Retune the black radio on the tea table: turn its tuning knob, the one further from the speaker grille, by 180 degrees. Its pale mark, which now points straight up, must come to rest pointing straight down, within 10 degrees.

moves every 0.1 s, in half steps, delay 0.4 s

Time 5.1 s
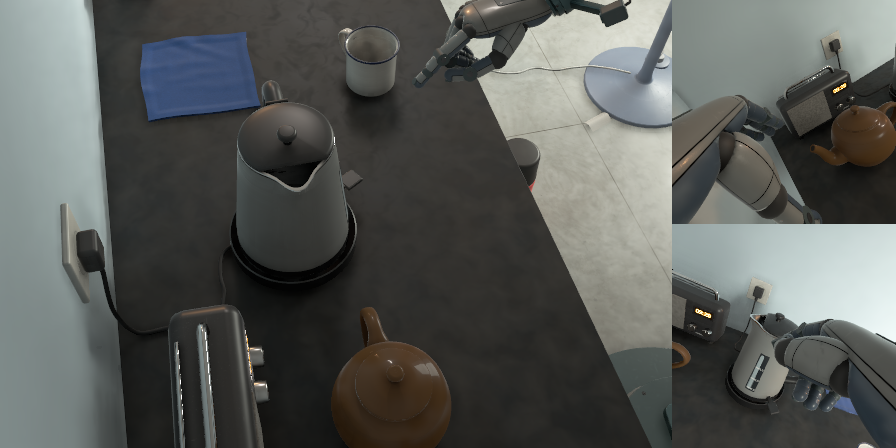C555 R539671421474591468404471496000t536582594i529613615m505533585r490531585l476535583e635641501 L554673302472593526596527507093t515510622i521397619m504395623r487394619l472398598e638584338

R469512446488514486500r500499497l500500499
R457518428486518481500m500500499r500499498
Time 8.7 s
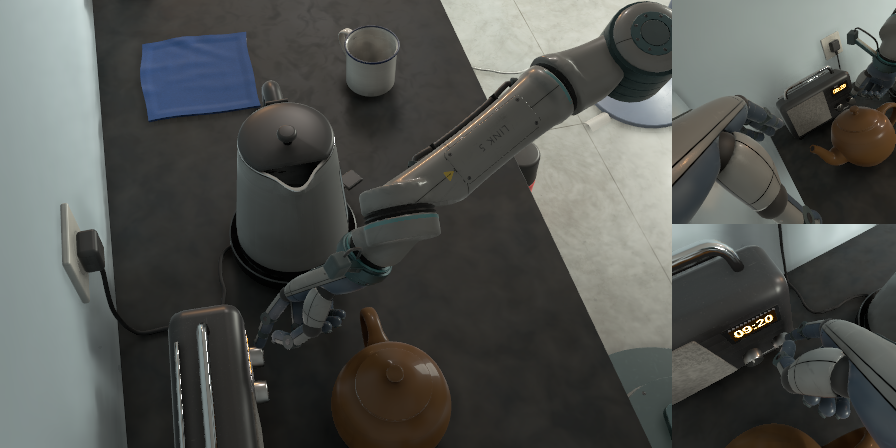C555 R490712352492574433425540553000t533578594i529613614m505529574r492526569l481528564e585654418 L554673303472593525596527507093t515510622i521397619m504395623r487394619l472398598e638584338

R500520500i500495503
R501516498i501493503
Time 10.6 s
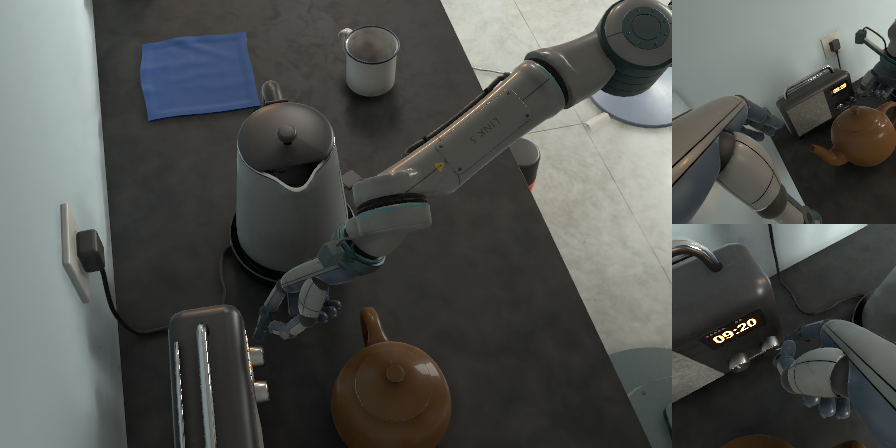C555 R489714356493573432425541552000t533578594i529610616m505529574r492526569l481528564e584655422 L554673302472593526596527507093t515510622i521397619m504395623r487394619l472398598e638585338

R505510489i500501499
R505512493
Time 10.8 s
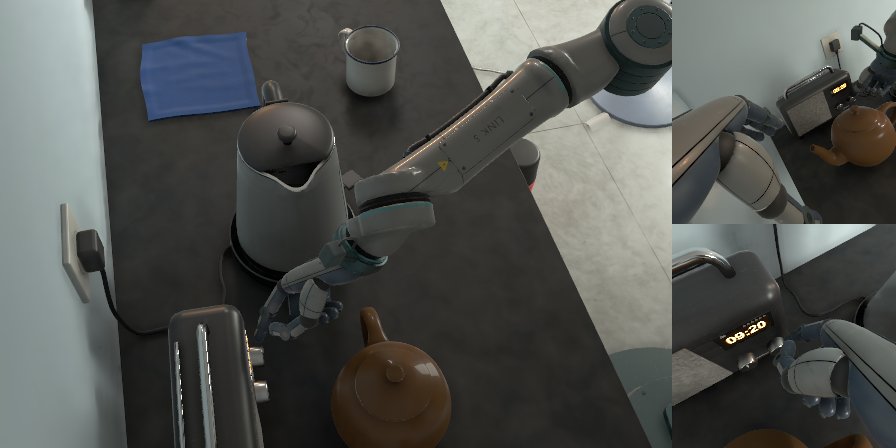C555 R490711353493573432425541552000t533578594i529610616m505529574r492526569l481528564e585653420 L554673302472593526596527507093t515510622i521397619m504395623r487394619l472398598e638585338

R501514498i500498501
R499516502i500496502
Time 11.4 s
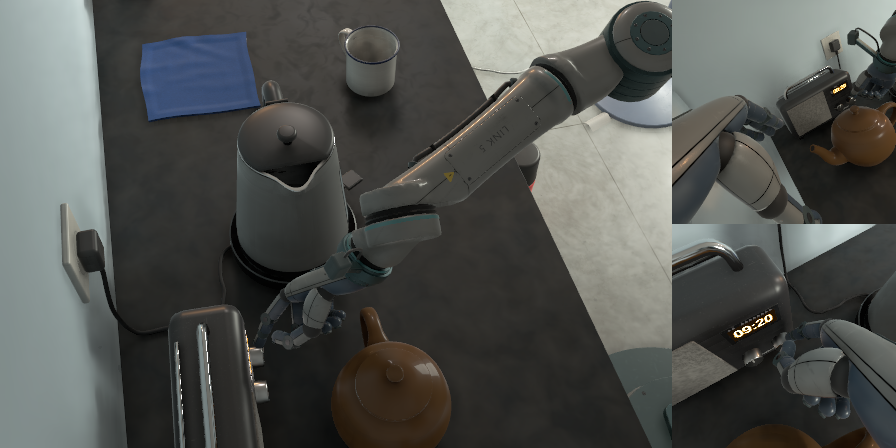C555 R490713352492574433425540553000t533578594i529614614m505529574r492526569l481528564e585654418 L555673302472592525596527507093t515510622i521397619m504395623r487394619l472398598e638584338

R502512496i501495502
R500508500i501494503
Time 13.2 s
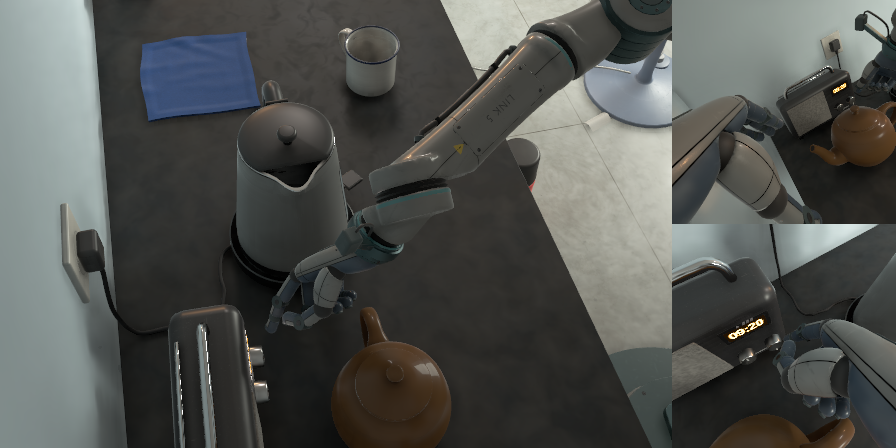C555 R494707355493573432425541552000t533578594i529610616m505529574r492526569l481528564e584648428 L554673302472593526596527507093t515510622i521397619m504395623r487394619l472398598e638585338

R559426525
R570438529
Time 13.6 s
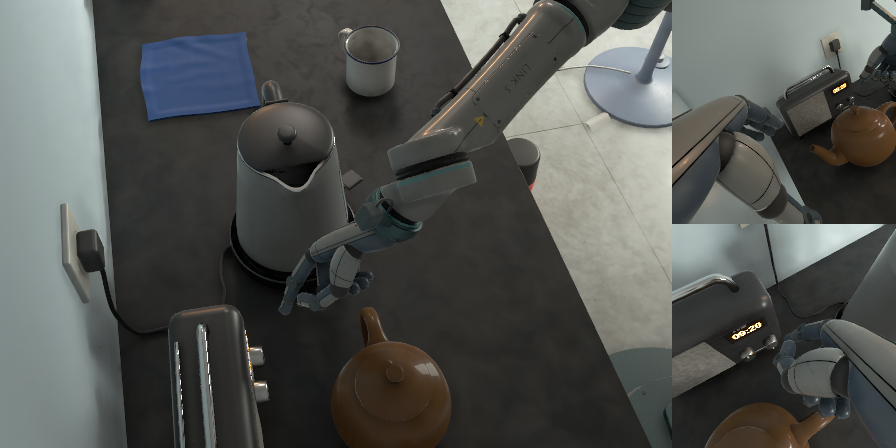C555 R499696357493573432425541552000t533578594i529610616m505529574r492526569l481528564e584641435 L554673302472593526596527507093t515510622i521397619m504395623r487394619l472398598e638584338

R555470523
R541478515
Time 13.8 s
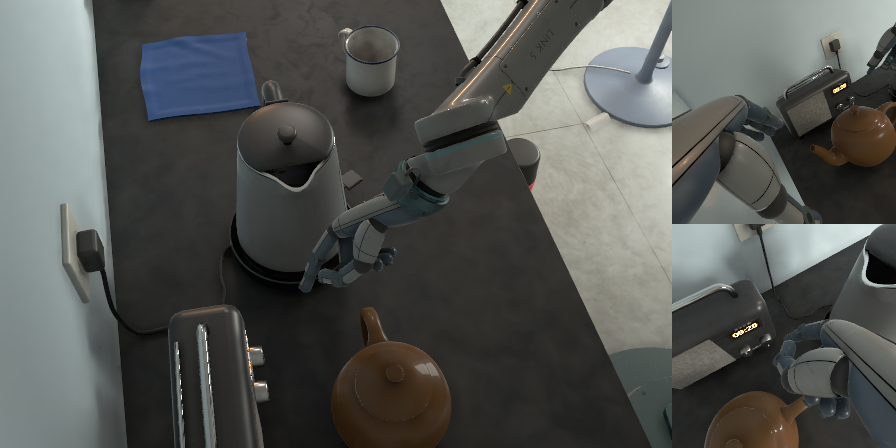C555 R506689360493573432425541552000t533578594i529610616m505529574r492526569l481528564e586634442 L554673302472592526596527507093t515510622i521397619m504395623r487394619l472398598e638584338

R521490507
hold
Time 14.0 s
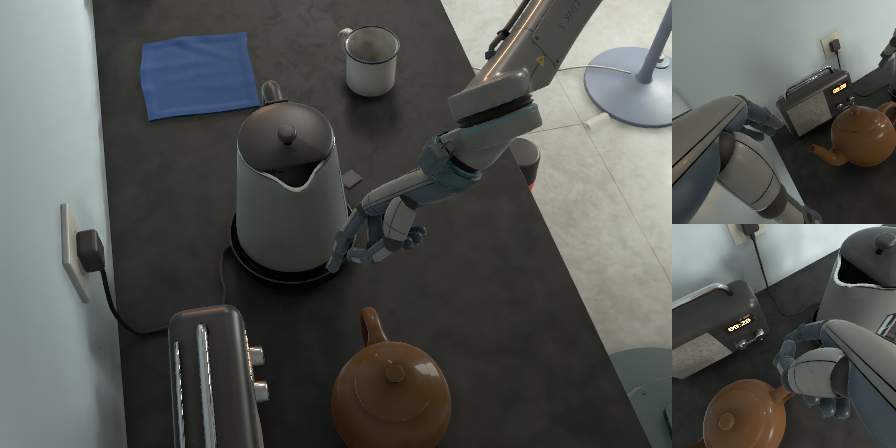C555 R514683363493573432425541552000t533578594i529610616m505529574r492526569l481528564e589628449 L554673302472592526596527507093t515510622i521397619m504395623r487394619l472398598e638584338

hold
hold
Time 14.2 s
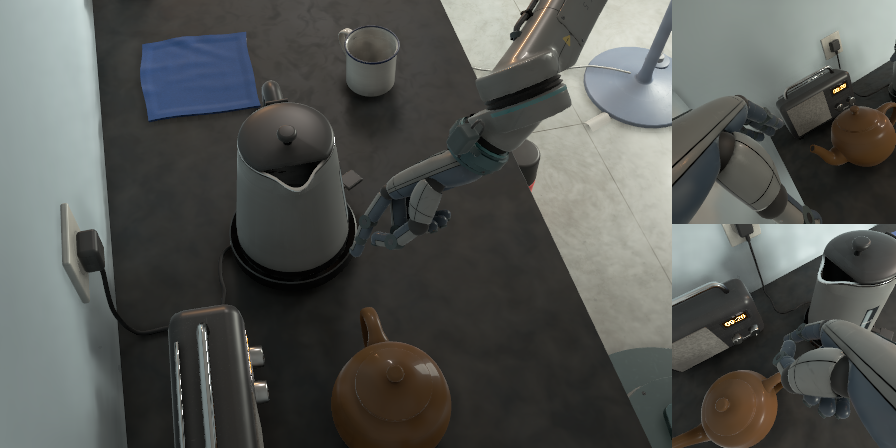C555 R520680366493573432425541552000t533578594i529610616m505529574r492526569l481528564e592625455 L554673302472592526596527507093t515510622i521397619m504395623r487394619l472398598e638584338

hold
Rt499493507i499499500m500501505r499500500
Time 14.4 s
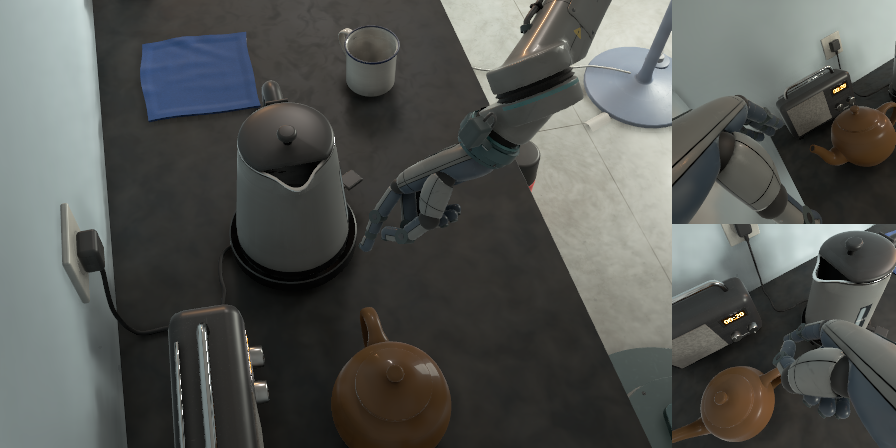C555 R522679366493573432425541552000t533578594i529610616m505529574r492526569l481528564e593624457 L554673302472592526596527507093t515510622i521397619m504395623r487394619l472398598e638584338

Rt496470523i496497502m500508523r499502514l500500505
Rt491440529i494495503m499535544r497521541l497512528
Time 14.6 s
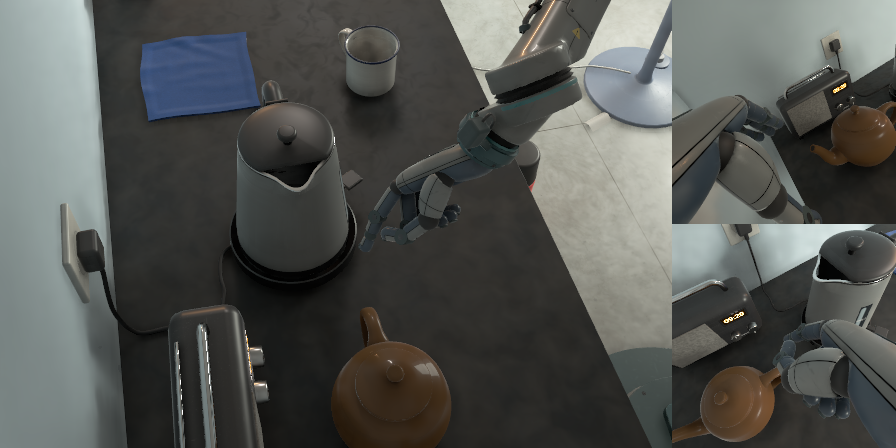C555 R521679366493573432425541552000t533578594i529610616m505529574r492526569l481528564e593624457 L554673302472593526596527507093t515510622i521397619m504395623r487394619l472398598e638584338

Rt487434520i494494503m499565541r496553550l493539540
Rt487445506m499557523r497573532l487561529
Rt490466498m500539505r499551510l494556508
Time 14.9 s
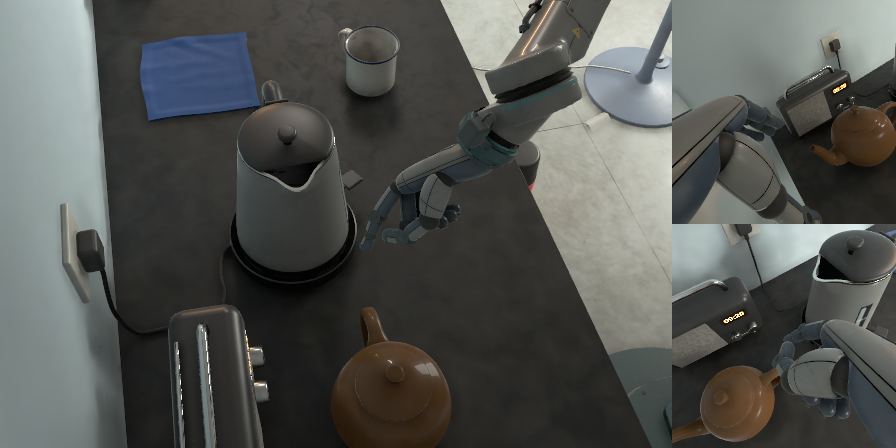C555 R521679366493573432425541552000t532574599i528610616m505530578r492526570l481528564e593624457 L554673302472593526596527507093t515510622i521397619m504395623r487394619l472398598e638584338

Rm500519499r500526498l500531496
Rr500511497l502512495
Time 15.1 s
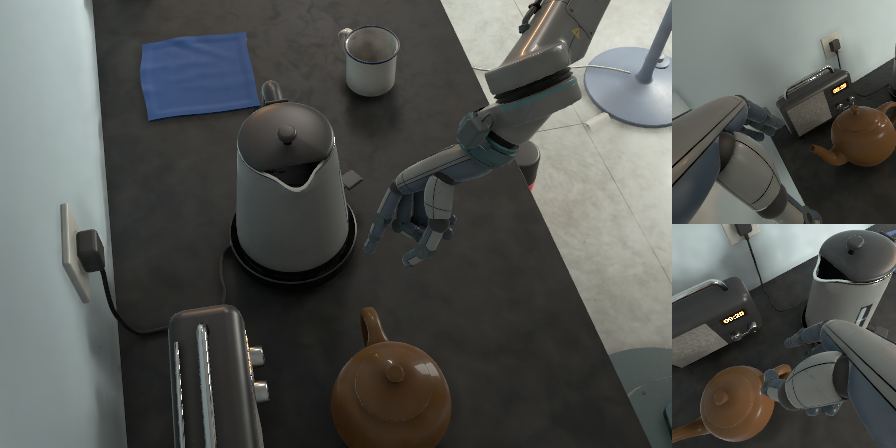C555 R521679366494573432425541552027t527536622i524606618m505550611r490536600l482535584e593624457 L554673302472593526596527507093t515510622i521397619m504395623r487394619l472398598e638584338

Rr500507498l501508496
hold
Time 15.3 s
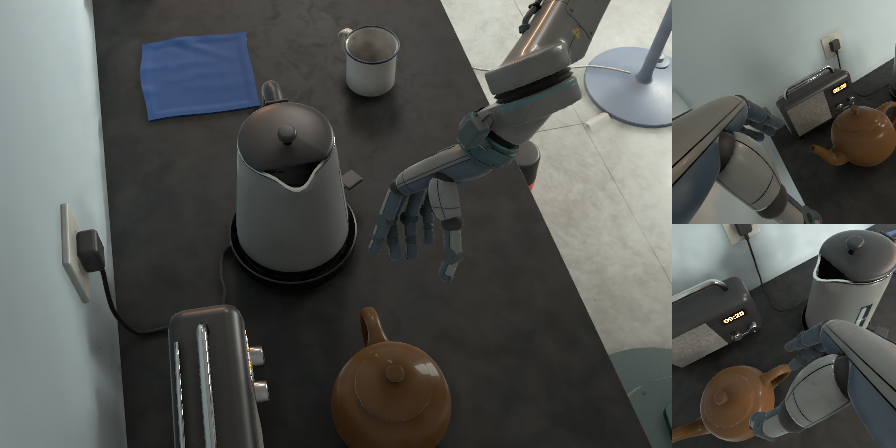C555 R521679366494573432425541552081t518502625i522604619m504592624r487588623l471577607e593624457 L554673302472593526596527507093t515510622i521397619m504395623r487394619l472398598e638584338

hold
hold
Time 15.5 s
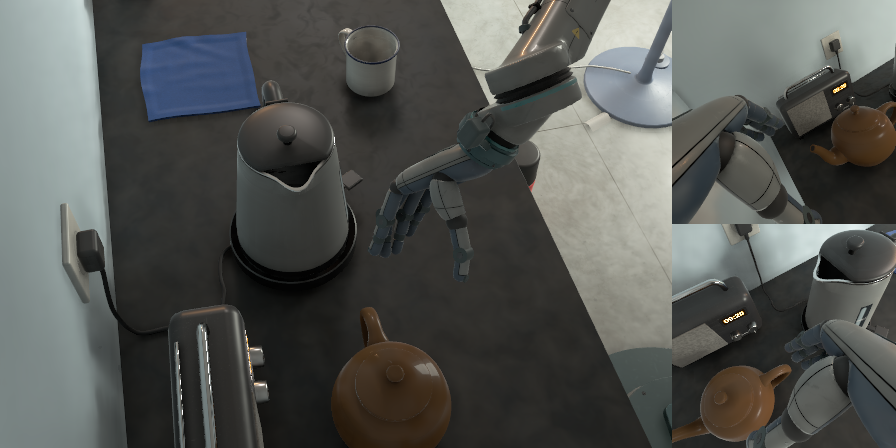C555 R521679366494573432425541552093t515492623i521603619m504603623r488600621l471595602e593624457 L554673302472593526596527507093t515510622i521397619m504395623r487394619l472398598e638584338

hold
hold
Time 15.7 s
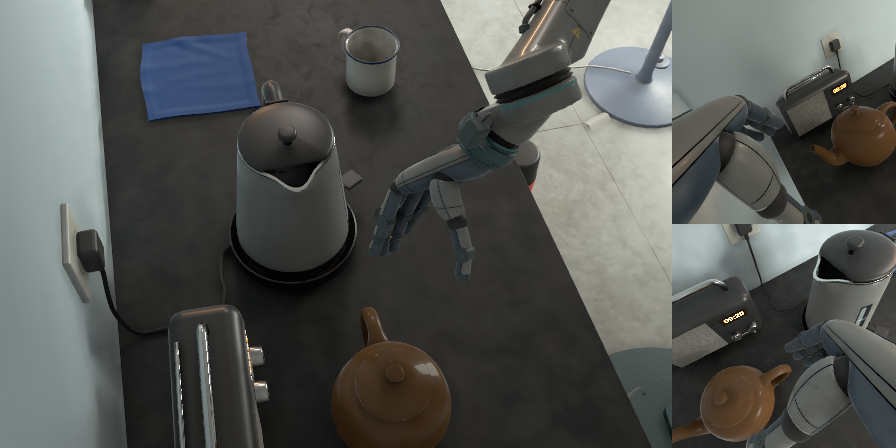C555 R521679366494573432425541552093t515491622i521603619m504605623r488605620l472600599e593624457 L554673302472593526596527507093t515510622i521397619m504395623r487394619l472398598e638584338

hold
hold
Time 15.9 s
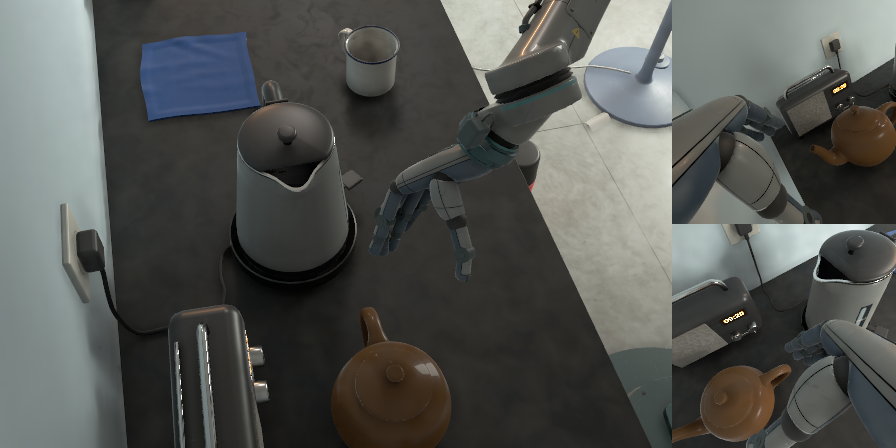C555 R521679366494573432425541552093t515490622i521603619m504605623r488605620l472602598e593624457 L554673302472593526596527507093t515510622i521397619m504395623r487394619l472398598e638585338

hold
hold
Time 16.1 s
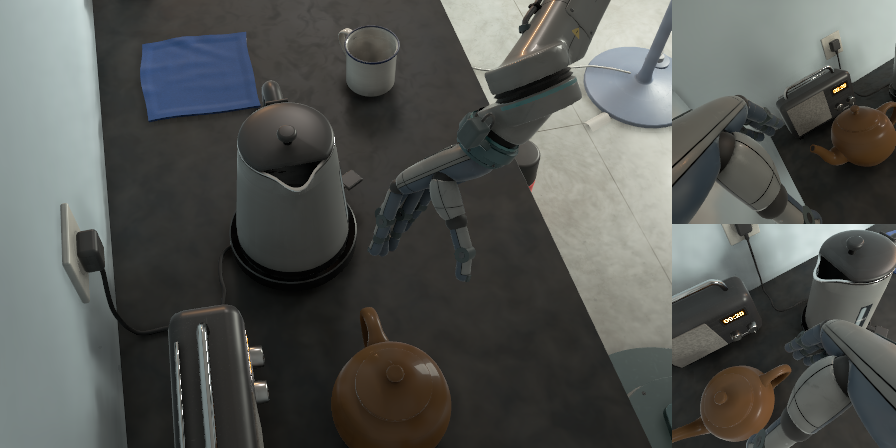C555 R521679366494573432425541552093t515490622i521603619m504605623r488605620l472602598e593624457 L554673302472593526596527507093t515510622i521397619m504395623r487394619l472398598e638585338

hold
hold
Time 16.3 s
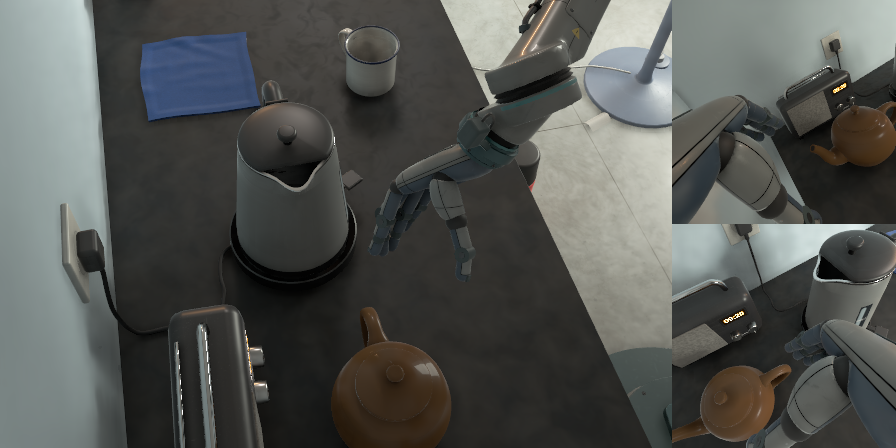C555 R521679366494573432425541552093t515490622i521603619m504605623r488605620l472602598e593624457 L554673302472593526596527507093t515510622i521397619m504395623r487394619l472398598e638584338

hold
hold
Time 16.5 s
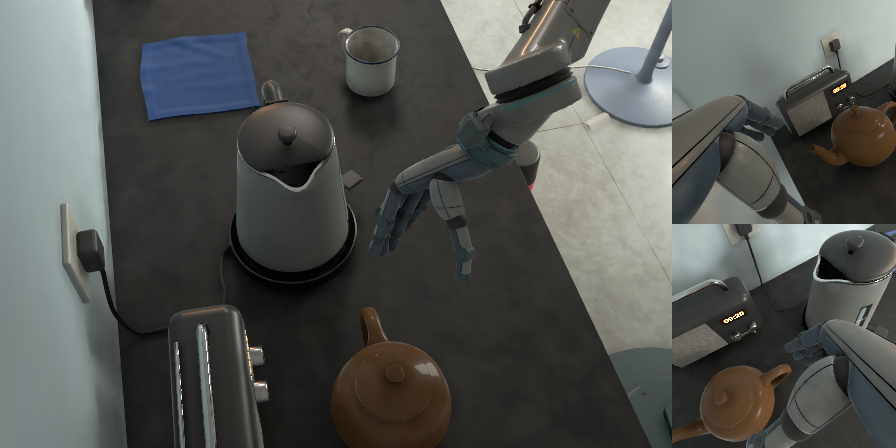C555 R521679366494573432425541552093t515490622i521603619m504605623r488605620l472602598e593624457 L554673302472593526596527507093t515510622i521397619m504395623r487394619l472398598e638584338

done
